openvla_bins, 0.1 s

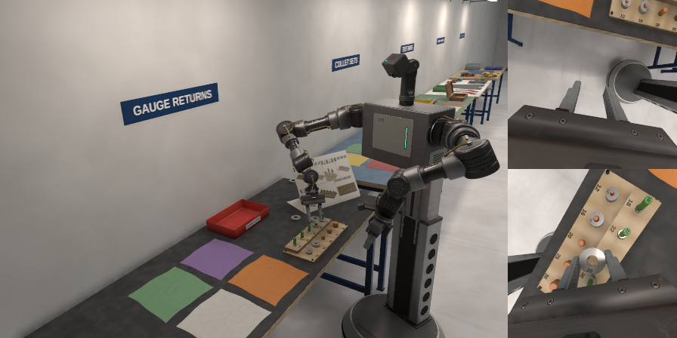R 301 244 1826, 11 99 -3, -99 11 -12, 44. L 440 281 1413, -21 82 53, 62 -30 72, 42. Base. Camera 985, -5 -94 -34

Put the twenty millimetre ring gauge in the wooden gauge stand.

135 134 123 128 128 128 85 128 128 128 128 128 128 98 128 128 128
